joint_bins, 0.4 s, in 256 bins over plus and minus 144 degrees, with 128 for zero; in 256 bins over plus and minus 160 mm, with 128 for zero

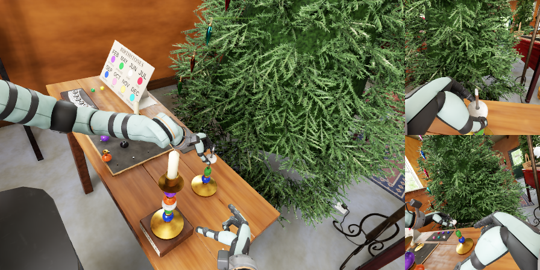R joints 4 40 -9 111 98 -49 43, 432 -175 184, 0 93 -37, 100 0 0, 61, tips 13 -11 103, 13 89 104, 5 36 63. L joints 44 18 -45 88 28 -77 126, 576 2 149, 32 -56 -76, -87 -50 0, 19, tips 12 -17 104, 12 -60 105, 6 -36 57. Torso joints 360. Base. Camera 172 -323 662, 56 52 -64, 76 -63 15

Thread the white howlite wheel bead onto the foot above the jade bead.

128 128 128 128 128 128 128 191 128 128 128 128 128 128 128 128 128 127 127 126 124 124 134 128 10 128 131 129 127 124 129 128 128 127 128 128 128 128
